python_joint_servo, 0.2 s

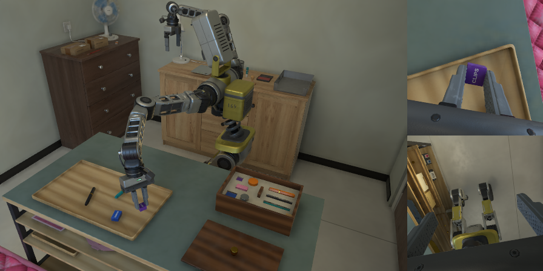R joints 156 15 -126 72 -29 103 -137, 390 -103 1246, 0 0 -100, 0 -100 0, 110. L joints 108 59 86 61 69 72 33, 5 774 930, -22 13 -97, 48 88 1, 25. Torso joints 358. Base. Camera -554 1466 1747, 36 -78 -51, -90 -44 4
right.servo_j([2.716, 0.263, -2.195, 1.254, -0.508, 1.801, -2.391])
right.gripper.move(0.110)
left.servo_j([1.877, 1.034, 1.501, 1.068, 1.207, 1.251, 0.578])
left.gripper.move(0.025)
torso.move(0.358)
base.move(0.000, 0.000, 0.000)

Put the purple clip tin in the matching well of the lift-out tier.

left.servo_j([1.925, 0.957, 1.422, 1.315, 1.229, 1.244, 0.435])
left.gripper.move(0.015)
